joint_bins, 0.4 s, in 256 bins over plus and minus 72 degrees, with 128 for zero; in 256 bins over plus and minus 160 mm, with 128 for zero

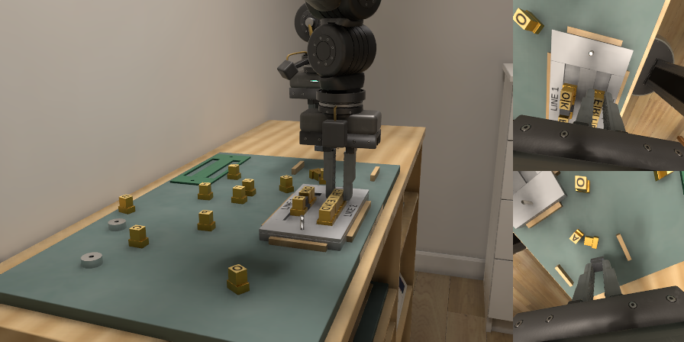R joints 108 24 -121 113 -62 8 -83, 474 -190 90, -3 0 -100, 98 -20 -2, 15. L joints 99 -4 -112 112 -66 0 119, 383 0 53, 0 0 -100, -100 -7 0, 15. Torso joints 740. Base. Camera 165 732 307, 42 -86 -28, -90 -43 -3

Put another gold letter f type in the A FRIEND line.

128 128 128 128 128 128 128 0 128 128 128 128 128 128 129 71 128 128 128 128
